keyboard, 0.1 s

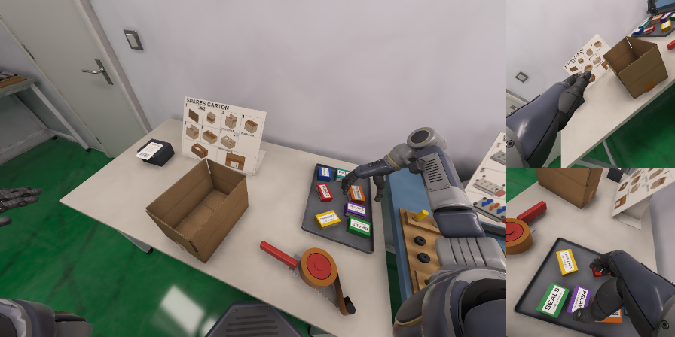R 383 530 368, 2 95 -32, -88 17 45, 85, tips 16 -3 124, 21 97 126, 4 97 125, -13 97 121, -27 97 106. L -513 365 140, 14 97 22, -51 26 -82, 30, tips 56 -104 74, 27 -144 97, 4 -153 102, -18 -145 97, -40 -123 85. Base. Head -3 47. Camera 1427, 0 73 68, 100 0 0

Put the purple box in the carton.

R> d3 f2 x1
